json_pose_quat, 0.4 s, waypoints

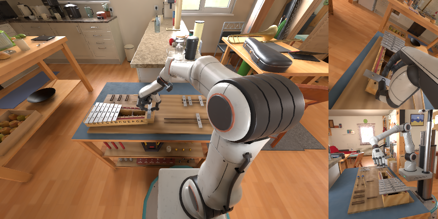R 469 249 839, -17 1 -99, 4 100 0, 6, tips 25 47 155, 26 84 157, 9 64 89, -15 61 79, -31 59 72. Base. Head 0 48. Camera 20 157 1349, 67 0 -74, 0 -100 0
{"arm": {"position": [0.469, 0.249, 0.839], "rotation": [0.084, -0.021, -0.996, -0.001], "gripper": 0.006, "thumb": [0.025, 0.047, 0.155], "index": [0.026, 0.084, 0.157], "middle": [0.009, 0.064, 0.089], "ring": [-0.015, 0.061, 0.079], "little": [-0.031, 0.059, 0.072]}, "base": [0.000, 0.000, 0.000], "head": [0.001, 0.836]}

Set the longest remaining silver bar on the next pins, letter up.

{"arm": {"position": [0.476, 0.389, 0.844], "rotation": [0.083, -0.025, -0.996, -0.009], "gripper": 0.000, "thumb": [0.025, 0.059, 0.150], "index": [0.028, 0.073, 0.151], "ring": [-0.015, 0.062, 0.079]}, "head": [0.003, 0.837]}
